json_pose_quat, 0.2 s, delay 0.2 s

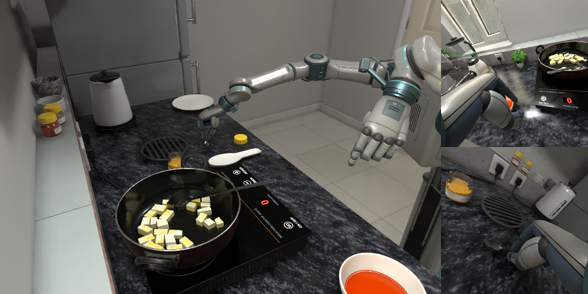R 767 -174 22, 12 8 -99, 99 -13 11, 0, tips 15 42 123, 17 57 121, 6 36 77, -8 28 65, -17 31 57. L 440 336 240, 27 -15 -95, -47 -88 0, 5, tips 15 -30 122, 15 -65 123, 7 -36 87, -9 -31 78, -19 -32 70. Camera 720 883 592, 0 -86 -50, -100 2 -3
{"right": {"position": [0.767, -0.174, 0.022], "rotation": [0.010, 0.748, 0.659, 0.072], "gripper": 0.000, "thumb": [0.015, 0.042, 0.123], "index": [0.017, 0.057, 0.121], "middle": [0.006, 0.036, 0.077], "ring": [-0.008, 0.028, 0.065], "little": [-0.017, 0.031, 0.057]}, "left": {"position": [0.440, 0.336, 0.240], "rotation": [0.038, 0.958, -0.241, 0.152], "gripper": 0.005, "thumb": [0.015, -0.030, 0.122], "index": [0.015, -0.065, 0.123], "middle": [0.007, -0.036, 0.087], "ring": [-0.009, -0.031, 0.078], "little": [-0.019, -0.032, 0.070]}}

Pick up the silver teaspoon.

{"right": {"position": [0.748, -0.157, 0.024], "rotation": [0.016, 0.813, 0.578, 0.070], "thumb": [0.016, 0.053, 0.118], "index": [0.018, 0.050, 0.120], "middle": [0.007, 0.035, 0.074], "ring": [-0.008, 0.029, 0.062], "little": [-0.016, 0.031, 0.058]}, "left": {"position": [0.440, 0.336, 0.239], "little": [-0.018, -0.032, 0.071]}}
